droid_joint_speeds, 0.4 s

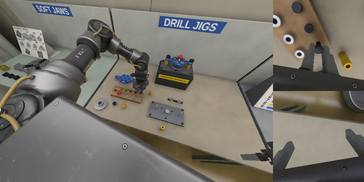R joints 112 72 -120 130 -79 0 115, 361 -441 170, 0 0 -100, -51 86 0, 110. L joints 95 23 -124 99 -58 -1 45, 510 198 61, 0 0 -100, 86 -51 1, 16. Torso joints 774. Base. Head 27 54. Camera 116 33 661, 52 27 -81, 45 -89 0

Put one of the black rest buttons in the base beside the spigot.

[0.00, 0.00, 0.00, -0.01, 0.00, 0.01, -0.01, 0.00, 0.27, -0.18, 0.19, 0.29, -0.19, 0.17, 0.38, 1.00, -0.002, 0.000, 0.000, 0.000, 0.00, 0.00]
